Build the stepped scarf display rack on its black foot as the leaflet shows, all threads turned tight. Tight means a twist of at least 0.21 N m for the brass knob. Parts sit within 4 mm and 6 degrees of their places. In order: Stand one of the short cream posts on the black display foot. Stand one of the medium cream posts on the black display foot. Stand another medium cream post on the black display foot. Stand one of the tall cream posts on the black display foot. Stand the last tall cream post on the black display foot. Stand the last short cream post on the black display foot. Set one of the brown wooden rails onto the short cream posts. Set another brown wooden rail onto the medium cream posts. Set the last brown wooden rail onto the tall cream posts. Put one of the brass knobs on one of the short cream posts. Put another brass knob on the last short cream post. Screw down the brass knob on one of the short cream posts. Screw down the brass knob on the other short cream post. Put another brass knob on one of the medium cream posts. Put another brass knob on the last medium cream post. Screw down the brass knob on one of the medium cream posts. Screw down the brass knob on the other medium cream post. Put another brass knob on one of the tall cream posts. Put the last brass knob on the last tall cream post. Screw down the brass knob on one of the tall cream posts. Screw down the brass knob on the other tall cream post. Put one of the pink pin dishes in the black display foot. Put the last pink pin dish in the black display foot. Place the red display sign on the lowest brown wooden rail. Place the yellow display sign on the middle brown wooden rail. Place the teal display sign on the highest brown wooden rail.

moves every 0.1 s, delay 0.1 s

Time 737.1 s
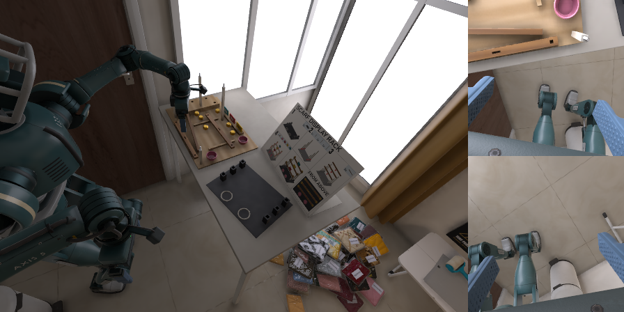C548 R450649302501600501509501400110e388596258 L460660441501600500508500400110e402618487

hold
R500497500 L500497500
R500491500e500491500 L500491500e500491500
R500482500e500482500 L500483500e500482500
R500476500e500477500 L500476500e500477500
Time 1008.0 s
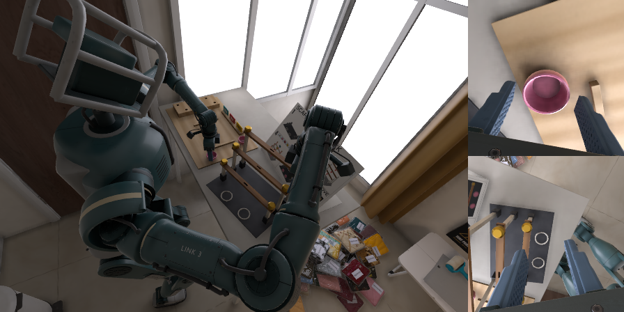C548 R550625340500600502453502412041e520593274 L490709439508600499503501600067e434632490

L500505500
hold
L500499500501500500480
L500499500
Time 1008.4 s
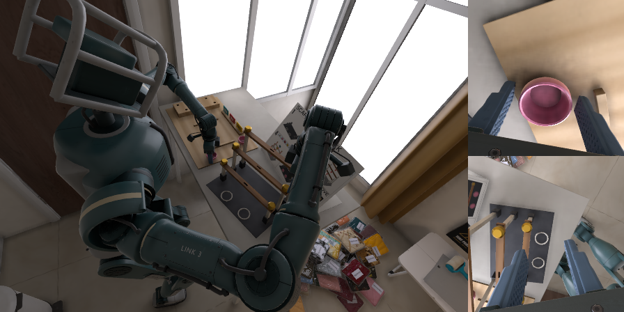C548 R550625340500600502453502412041e520593274 L490713439508600499503501600067e434633489

L500500500500500500500
hold
hold
hold
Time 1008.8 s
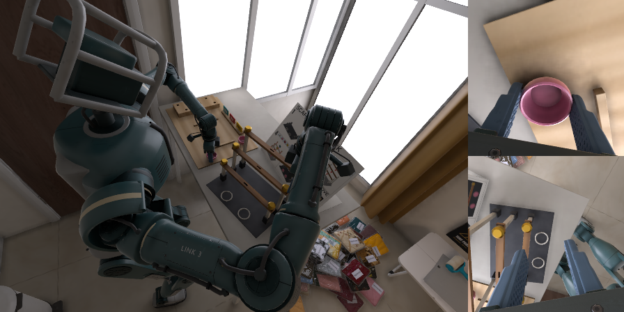C548 R550625340500600502453502412041e520593274 L490712439508600499503500600051e435633489

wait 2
L501485496500498500500
L503469491500496500500
L505458484500494500500
L506455477500492500500e520487496
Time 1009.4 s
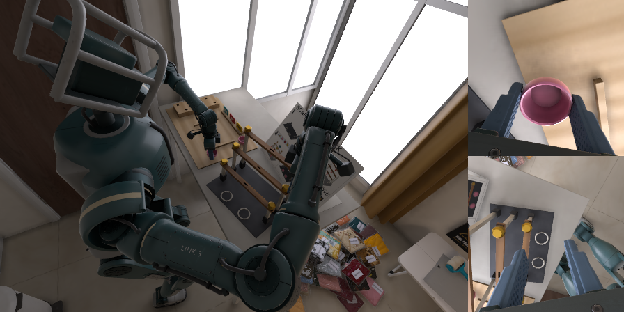C548 R550625340500600502453502412041e520593274 L491704437509600500499500600051e435631489

L508453472500490500500e527486494
L509454470500488501500e533484491
L509457466500487501500
L510461462500486500500
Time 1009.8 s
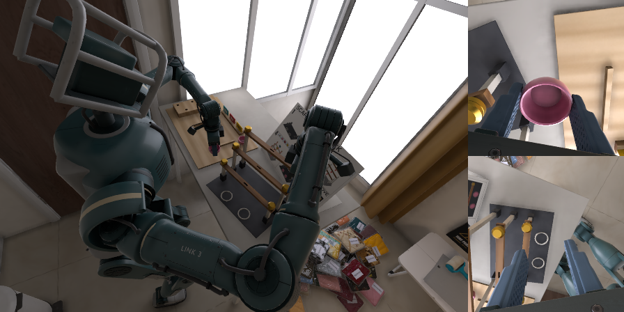C548 R550625340500600502453502412041e520593274 L494683424509600501482501598051e446625487

L512475457500484500500
L514490452500481500500
L514503450499481500500
L512513451499482500500
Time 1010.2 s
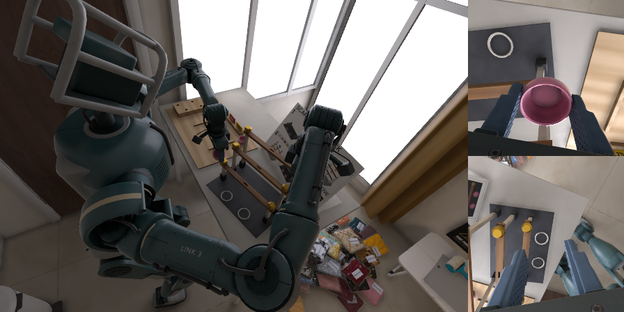C548 R550625340500600502453502412041e520593274 L499675405508600503458500591051e466622476

L510528460500485500500
L508542469500488500500e521521471
L506551476499490499500
L505551480499492499500
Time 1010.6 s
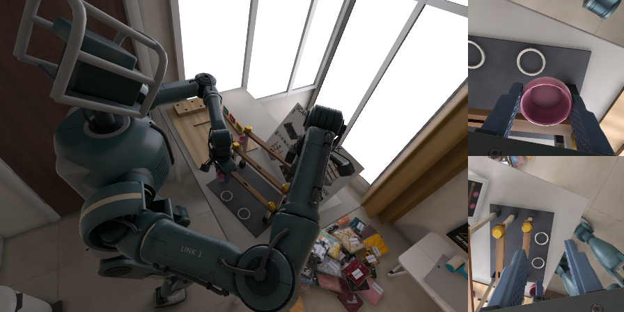C548 R550625340500600502453502412041e520593274 L504688389506600504440500580051e481628460

L503542485499494499500
L503530490500496499500
L502516495
hold
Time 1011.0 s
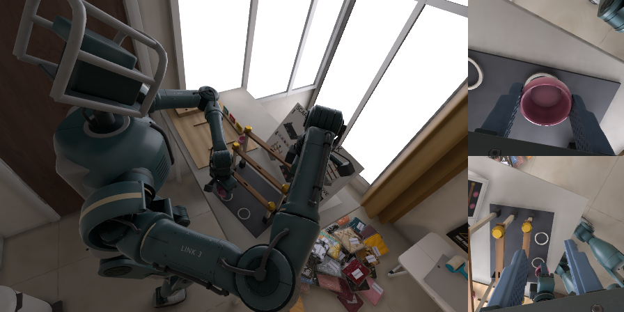C548 R550625340500600502453502412041e520593274 L505704383507600505434501575051e483639453

hold
hold
hold
L504507504500500501500
L508515508
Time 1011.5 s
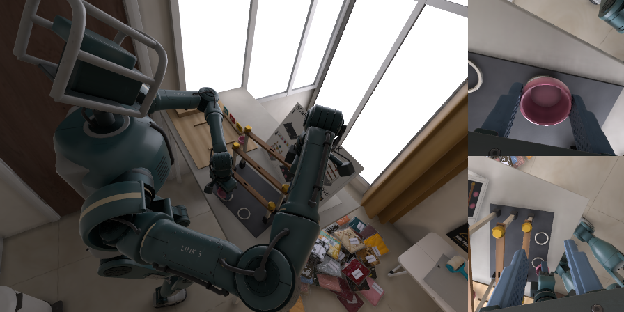C548 R550625340500600502453502412041e520593274 L506705382507600504434501575051e483639452

L508517508500500501500
L506516506
L504513503
L502509501
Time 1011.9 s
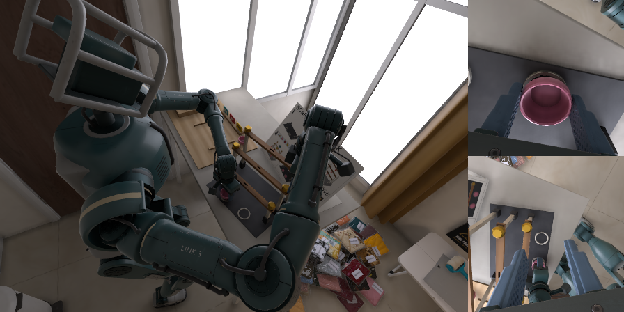C548 R550625340500600502453502412041e520593274 L509712386505600505434500575051e482642453

L500504500
hold
hold
L499502500500500501510
L499502500500500501509
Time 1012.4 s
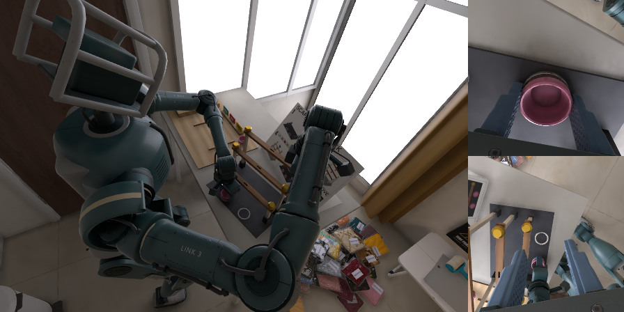C548 R550625340500600502453502412041e520593274 L509713386506600504434500575051e482643453

hold
hold
L500492500
L501477500
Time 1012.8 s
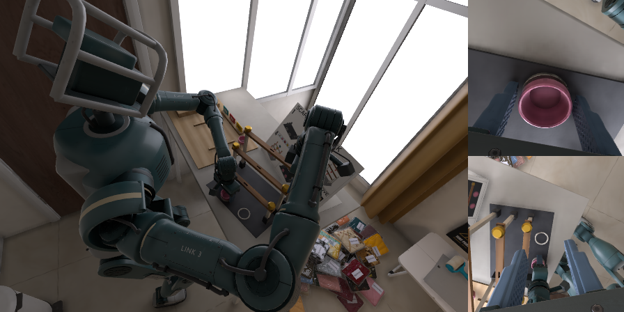C548 R550625340500600502453502412041e520593274 L509714386505600504434500575060e482643453

L499464503500500500508
L494456508e500475512
L487456517e493473522
L480460526
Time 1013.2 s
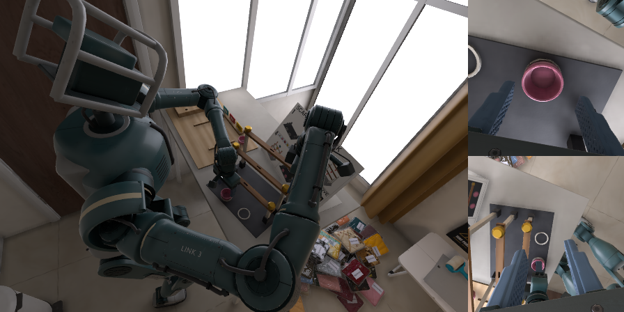C548 R550625340500600502453502412041e520593274 L508700387505600504434500575068e482636456

L476464534500499500500
L474466537
L474472540
L475480544
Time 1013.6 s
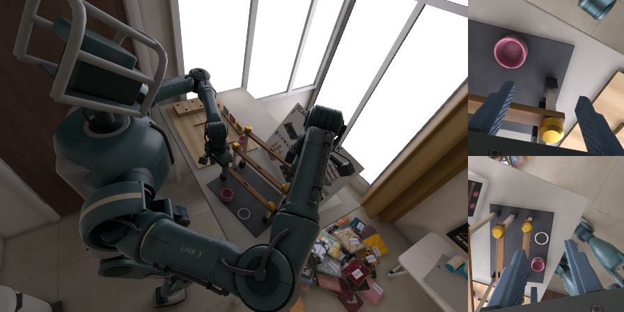C548 R550625340500600502453502412041e520593274 L498683401506600504433501575068e472627470

L479492548
L487506551500499501500
L495516553
L503519553500499500500
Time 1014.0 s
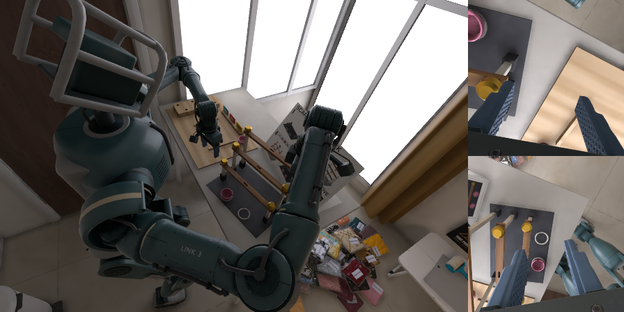C548 R550625340500600502453502412041e520593274 L489680421506600504433501574068e451624485

L511519551e462499512
L520520548
L528519545
L534519540
